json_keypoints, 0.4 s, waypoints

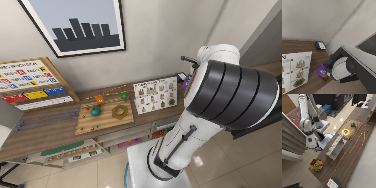R 489 -395 1119, 2 0 -100, 67 -74 1, 0, tips 21 56 176, 33 74 178, 9 75 177, -15 61 80, -31 59 72. Base. Head -15 48. Camera 17 135 1596, 65 -17 -74, -26 -97 0
{"arm": {"points": [487.0, -394.8, 1239.5, 482.3, -388.0, 1119.3, 495.7, -402.7, 1119.6], "thumb": [21.4, 56.0, 175.9], "index": [33.3, 74.0, 178.3], "middle": [8.7, 75.1, 176.8], "ring": [-14.7, 61.1, 79.6], "little": [-31.1, 59.3, 72.4]}, "base": [0.0, 0.0, 0.000], "head": [-0.260, 0.837]}

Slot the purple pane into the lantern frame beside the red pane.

{"arm": {"points": [451.7, -530.2, 1166.8, 449.7, -525.9, 1046.5, 461.5, -542.6, 1047.4], "thumb": [25.4, 79.0, 167.9], "index": [30.7, 60.7, 172.4], "middle": [7.6, 66.1, 172.2], "ring": [-15.1, 61.6, 79.2], "little": [-30.4, 59.2, 72.4]}, "head": [-0.261, 0.837]}
